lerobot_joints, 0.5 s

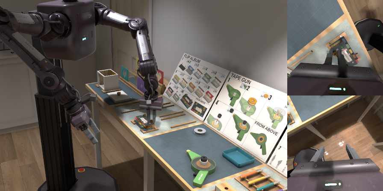R joints 27 110 -71 120 -15 1 -99, 372 -433 144, 47 17 -87, 35 -94 0, 71. L joints 83 -12 -124 55 -64 10 -104, 490 -48 50, -1 9 -100, -100 -7 0, 15. Torso joints 819. Camera 899 -1436 771, -29 88 -38, 95 31 0
{"right_j1.pos": 26.9, "right_j2.pos": 109.5, "right_j3.pos": -71.0, "right_j4.pos": 119.8, "right_j5.pos": -15.1, "right_j6.pos": 0.7, "right_j7.pos": -98.8, "right_grip.pos": 65, "left_j1.pos": 82.6, "left_j2.pos": -12.4, "left_j3.pos": -123.7, "left_j4.pos": 54.8, "left_j5.pos": -64.0, "left_j6.pos": 10.3, "left_j7.pos": -104.2, "left_grip.pos": 14, "t1.pos": 819.2}

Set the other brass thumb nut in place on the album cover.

{"right_j1.pos": 26.9, "right_j2.pos": 109.5, "right_j3.pos": -71.0, "right_j4.pos": 119.7, "right_j5.pos": -15.0, "right_j6.pos": 0.7, "right_j7.pos": -98.8, "right_grip.pos": 65, "left_j1.pos": 86.4, "left_j2.pos": -10.6, "left_j3.pos": -127.7, "left_j4.pos": 63.7, "left_j5.pos": -57.3, "left_j6.pos": 8.2, "left_j7.pos": -146.5, "left_grip.pos": 28, "t1.pos": 820.2}
